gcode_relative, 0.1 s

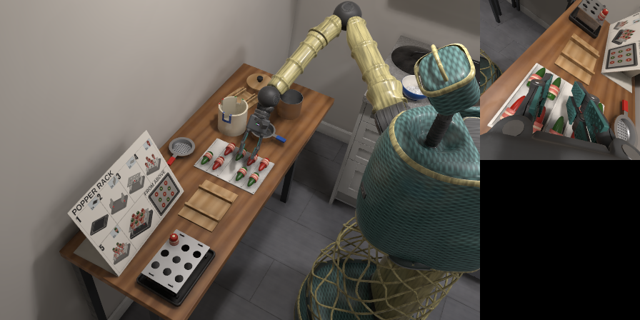R 586 -259 118, 32 60 -73, 94 -29 17, 38. Base. Camera 716 1006 1464, -5 -67 -74, -100 1 6

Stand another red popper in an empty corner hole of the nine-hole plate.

G91 G1 X-5.5 Y-8.8 Z-1.6 A1.6 B0.2 C-0.7 S37.6
